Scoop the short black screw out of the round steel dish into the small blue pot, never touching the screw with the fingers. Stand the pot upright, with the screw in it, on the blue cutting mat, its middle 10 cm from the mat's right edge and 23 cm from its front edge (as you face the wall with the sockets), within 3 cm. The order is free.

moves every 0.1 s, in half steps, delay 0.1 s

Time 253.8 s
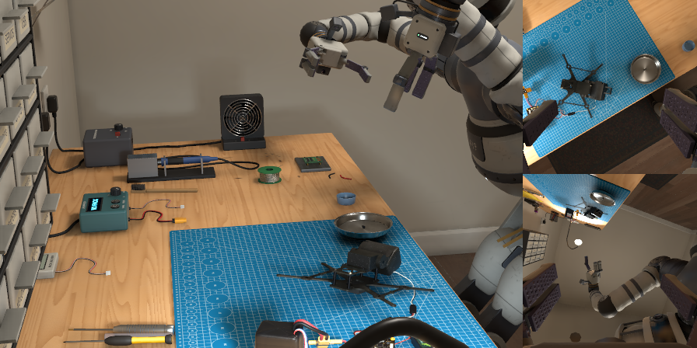C518 R542597723520522405593527526120e581586822 L553583594466593513541502591120e575547652

hold
L500502500500502500500
L500506500500506498500
L500514498502514496500
L502524498502524494500
L504534498504536494500
L504540500506548492500
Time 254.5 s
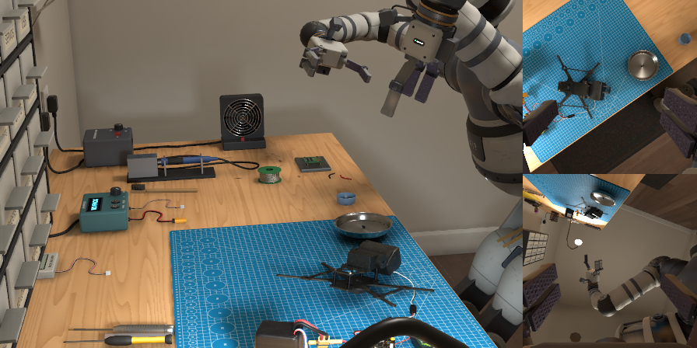C518 R542597723520522405593527526120e581586822 L553586594470594517549500587120e575548649

L504546500508558494500e502500462
L506552500510568497500e505500456
L508554502514578501500e505502450
L506554504518586507500e503508446
L504554506521594515500e505510444
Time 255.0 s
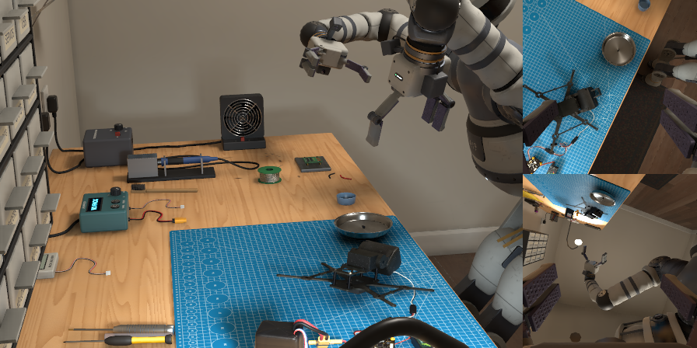C518 R542597723520522405593527526120e581586822 L555599594489592537588492547120e575548639

L504552508525600523500e507512442
L504548508528604532500e512514439
L500544508532608540500e514516437
L496538506533610550500e516518437
L492532502535608560500e518520437
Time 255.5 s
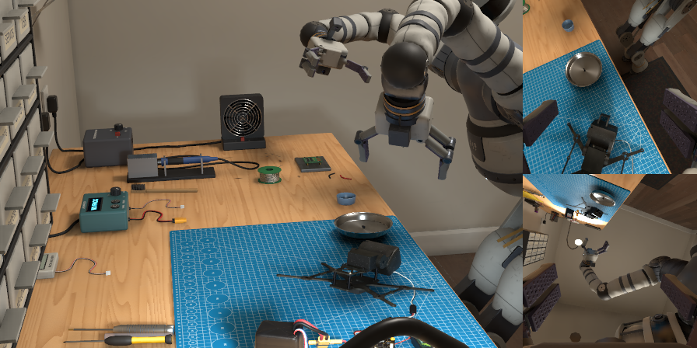C518 R542597723520522405593527526120e581586822 L555612596513582557591513460120e577552623

L488528499536606568500e522522439
L484520495536604574500e524524439
L481512491533600578500e523526441
L477508487531596582500e527528444
L477502483529588584500e529526448
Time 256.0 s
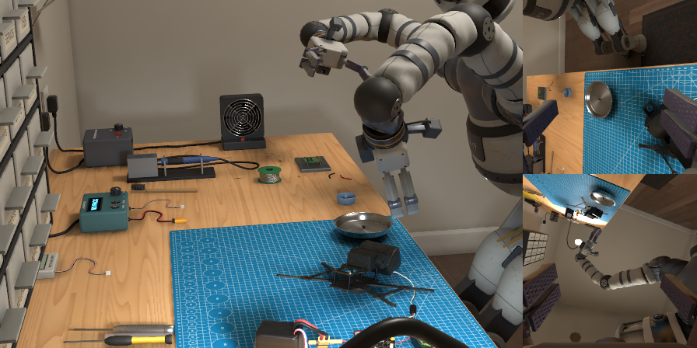C518 R542597723520522405593527526120e581586822 L552618595523574563500564423120e583558607

L477496477525582584500e531528452
L478492471519574583500e531526456
L480490469515566581500e530524462
L484486467512560577500e530522466
L488486463506554570500e530524468
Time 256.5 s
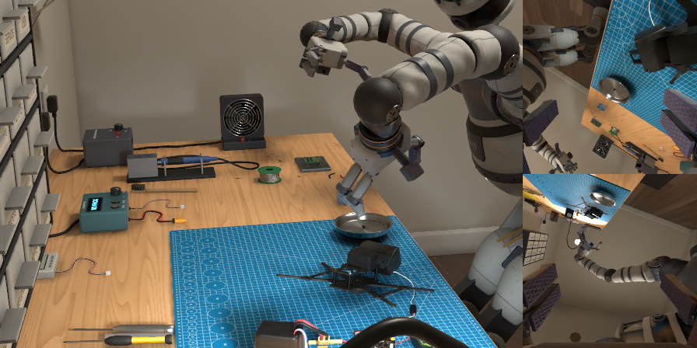C518 R542597723520522405593527526120e581586822 L546617589513576564414541469120e590565595

L490484461502546564500e528522472
L494486464501538558500e525518475
L496488468499532550500e521516481
L498490472498524540500e519514485
L499492478498518532500e515510487
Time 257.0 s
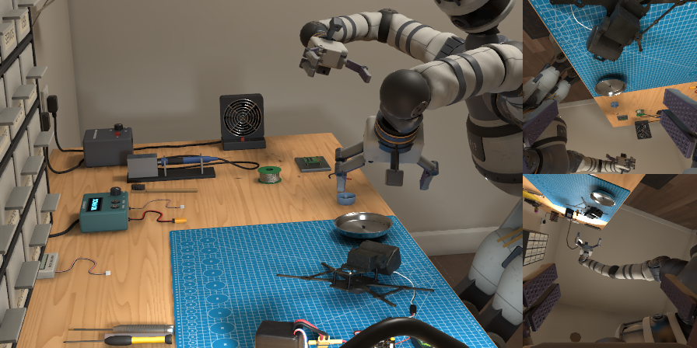C518 R542597723520522405593527526120e581586822 L544613580495577563401488508120e597571588

L501494484499514524500e511508491
L501496490499508514500e506506494
hold
hold
L500502500
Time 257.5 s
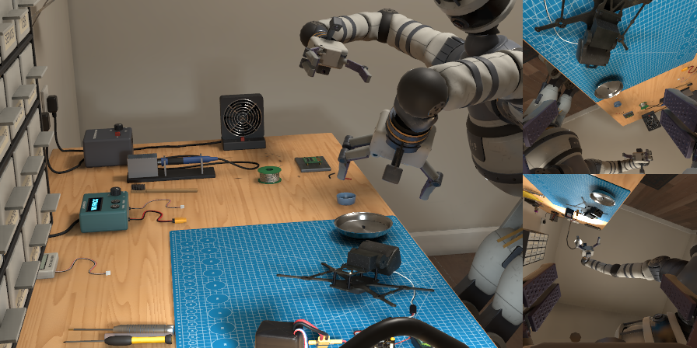C518 R542597723520522405593527526120e581586822 L544612576488576563406470518120e600573586

hold
hold
R497496482495502516460 L502504508498506504460
R492494463488506529460 L503510516496510508460
R493494453486508535460 L503514522496514508460e535506486
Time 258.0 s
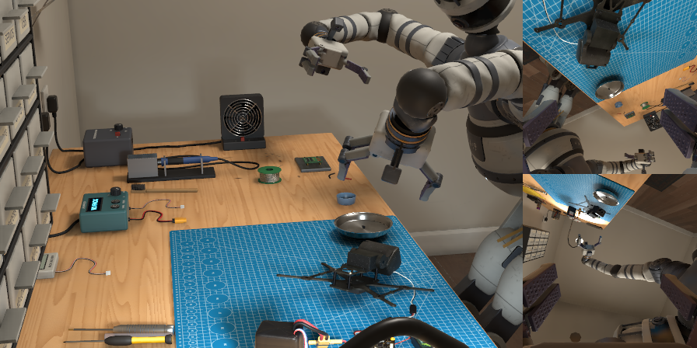C518 R542597721518521404591534524120e581586822 L545612577488577563407469521120e600573586

R491494453488508537500 L503512520496514508500e533524480
R491494453490510539460 L503510518495512510460e533528478
R493496455490510539460 L503510518495512512460e531524482
R495500456492512538460 L505512520495512510460e527522486
R493502453496512538460 L503512520495512510460e523520487
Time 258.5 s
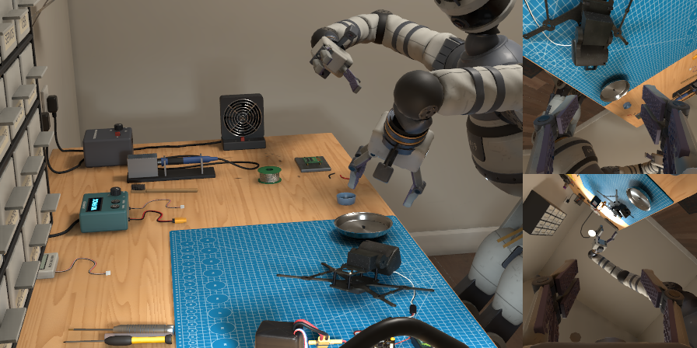C518 R540596709504515401576564513076e577587820 L545616582489579560413462533080e609576582

R495504454500512538460 L503512520497512510460e519518489
R495508454504512540471 L503512520497514510460e517520491
R495514456506512538500 L505512520497514510467
R496514458510512539500 L503510520495512510500
R498518460514512537500 L503512520495512510500
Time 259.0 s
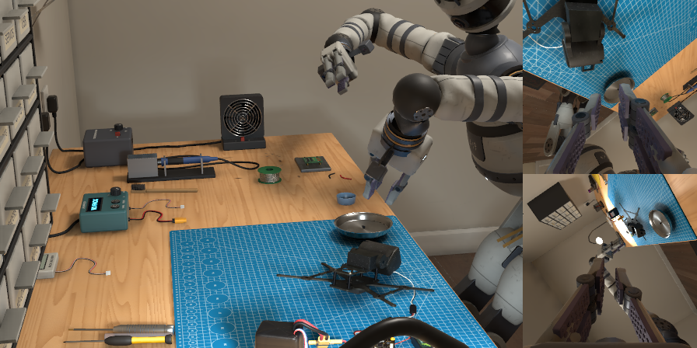C518 R538598697489515402552585508014e571585816 L546619587489580559421457544020e614581579

R500520462516512535500 L503512522495512510500
R500522464520510533500 L503512520495514510500e512520495
R502524466522510533500 L505510520497514510500e510518495
R504526470524508531500 L505512518498512508500e508520494
R504526472526506532500 L503510520495512510500
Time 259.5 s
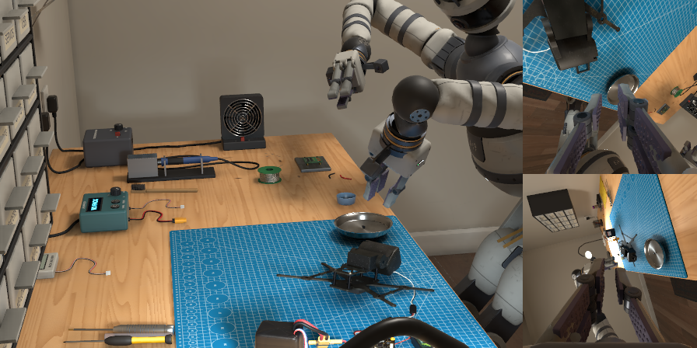C518 R539603687475525407524595519014e567570805 L547622593489582557431452555020e617585578

R503528476528504530500 L503512520495512510500
R503528478530504528500 L503512520495512510500
R505530480531502526500e506444428 L503512520498514508500
R505530480531500526500e497470442 L503512520497514510500
R507530484531500524500e493482449 L503512520495512510500
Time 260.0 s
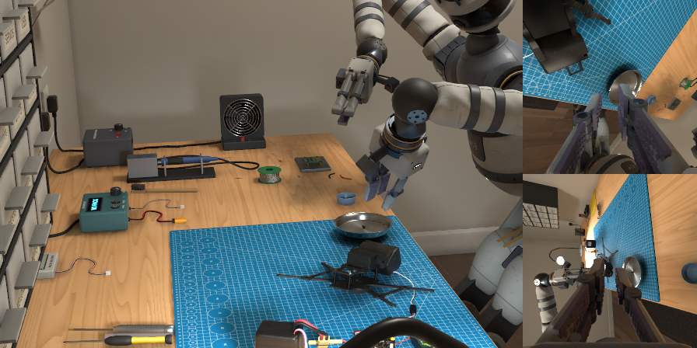C518 R540611681464540416501591542014e568550787 L547625598489583555442450564020e620588577

R509528484533498524500e497482450 L505510520495512510500e508520496
R509528486533496524500e497482450 L505510520495512510500
R507530488533496522500e497486450 L503514520496512508500
R507528490533496522500e499486450 L503512520495514510500
R508528492533494522500e501488450 L503514520497514510500
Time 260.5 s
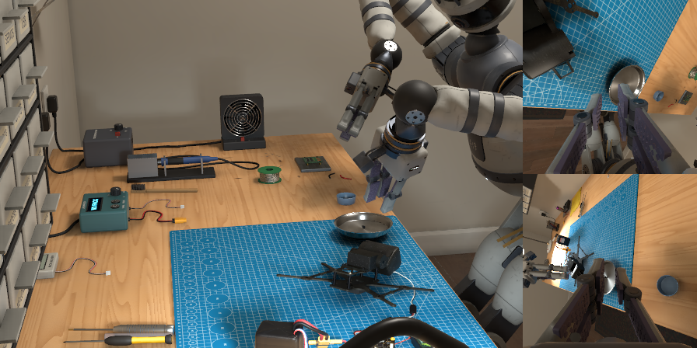C518 R541618678456553428482573566014e567546774 L548628603487585552453449572020e622592576

R508526492535492522500e501490450 L503512520497512510500
R508524492535492520500e503492452 L503514520496512508500
R506524494535492518500e503494452 L503516520496512508500
R508524494535492518500e505494452 L503518522498512508500
R508522496533490518500e505496452 L501520522498510508500
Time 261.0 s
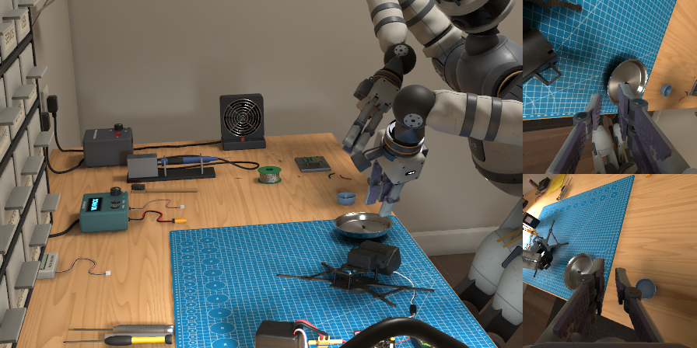C518 R543625676449564443465545582014e567544761 L549632609486585550466448579020e623593576

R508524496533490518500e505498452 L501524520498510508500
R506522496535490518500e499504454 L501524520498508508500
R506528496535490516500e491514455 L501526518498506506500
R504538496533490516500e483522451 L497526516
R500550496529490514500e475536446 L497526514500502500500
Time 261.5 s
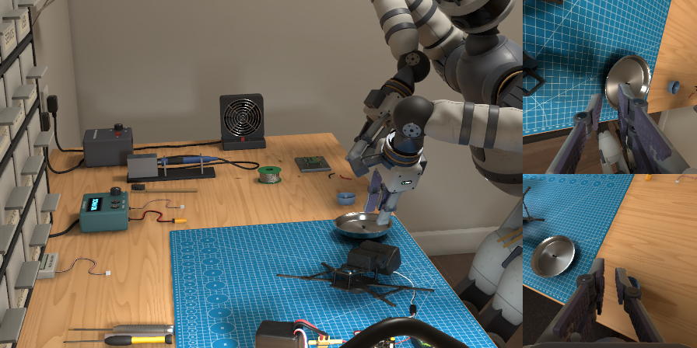C518 R545631675443571459453513587014e567544749 L549638614485586549475449582020e624595576

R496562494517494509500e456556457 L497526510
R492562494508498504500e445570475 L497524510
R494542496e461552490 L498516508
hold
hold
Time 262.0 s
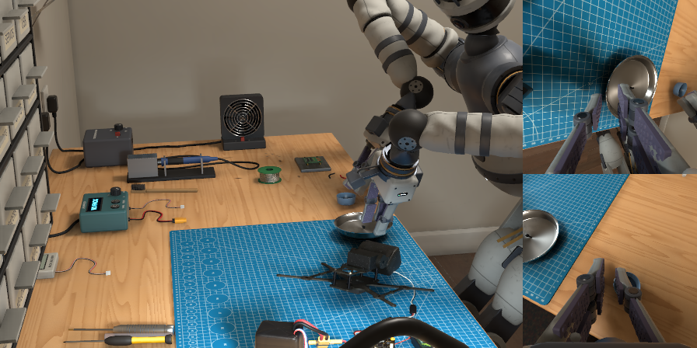C518 R544644674440572465450500586014e558557740 L548644617486586549475449582020e623595576

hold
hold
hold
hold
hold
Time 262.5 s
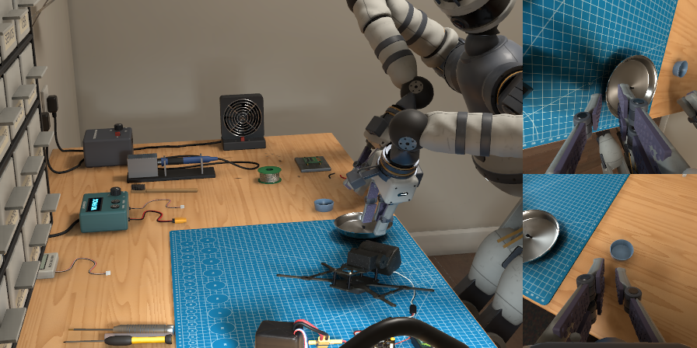C518 R544644674440572465449500586014e557558740 L548644617485586549476449582020e623595576

R471490486
R442484471
R432494464
R442512469
R465512482
R486506493
